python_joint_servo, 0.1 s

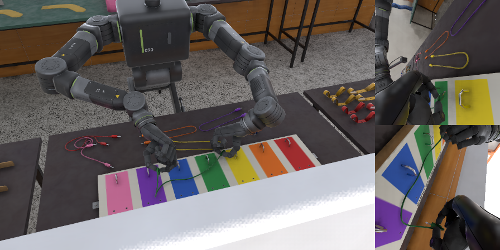R joints 95 34 -96 91 23 -43 5, 706 -123 107, 78 -37 -50, 42 91 0, 0, tips 17 34 107, 19 55 108, 7 44 66, -10 41 60, -21 41 54. L joints 88 16 -70 34 117 -90 -134, 642 91 50, 32 -39 -86, 77 64 0, 0, tips 18 -35 106, 19 -56 108, 6 -44 67, -10 -42 59, -22 -40 53. Torso joints 193. Base. Camera 1253 -177 748, -74 19 -65, 26 96 -1
right.servo_j([1.658, 0.593, -1.683, 1.589, 0.393, -0.745, 0.090])
right.gripper.move(0.000)
right.move_thumb(0.017, 0.034, 0.107)
right.move_index(0.019, 0.055, 0.108)
right.move_middle(0.007, 0.044, 0.066)
right.move_ring(-0.010, 0.041, 0.060)
right.move_little(-0.021, 0.041, 0.054)
left.servo_j([1.531, 0.271, -1.226, 0.593, 2.039, -1.572, -2.338])
left.gripper.move(0.000)
left.move_thumb(0.018, -0.035, 0.106)
left.move_index(0.019, -0.056, 0.108)
left.move_middle(0.006, -0.044, 0.067)
left.move_ring(-0.010, -0.042, 0.059)
left.move_little(-0.022, -0.040, 0.053)
torso.move(0.193)
base.move(0.000, 0.000, 0.000)

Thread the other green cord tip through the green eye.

right.move_thumb(0.018, 0.036, 0.105)
right.move_index(0.019, 0.051, 0.106)
right.move_middle(0.006, 0.044, 0.067)
right.move_ring(-0.010, 0.041, 0.059)
left.servo_j([1.515, 0.255, -1.231, 0.557, 2.026, -1.597, -2.389])
left.move_thumb(0.018, -0.038, 0.105)
left.move_index(0.019, -0.053, 0.107)
left.move_middle(0.006, -0.044, 0.066)
left.move_little(-0.021, -0.040, 0.054)
